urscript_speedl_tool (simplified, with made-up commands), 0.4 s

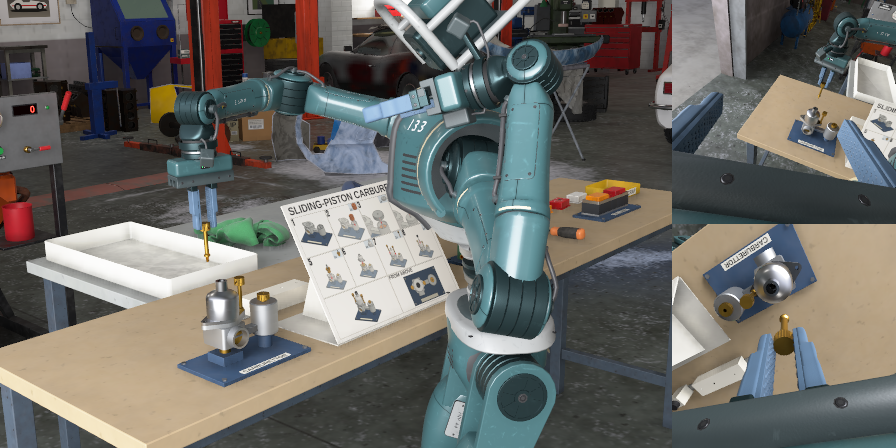R -251 384 1597, 2 100 0, -85 2 -52, 19. L 73 147 1244, -86 29 42, 46 7 89, 110. Base. Camera 659, -1 24 97, 100 2 0

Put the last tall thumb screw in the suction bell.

right: speedl(in_tool([0.090, 0.068, 0.122, 0.00, 0.00, -0.60]), a=5)
right: rq_move(255)
left: speedl(in_tool([0.000, 0.000, 0.000, 0.00, 0.00, 0.00]), a=5)
left: rq_move(0)
set_base([0.000, 0.000, 0.000])
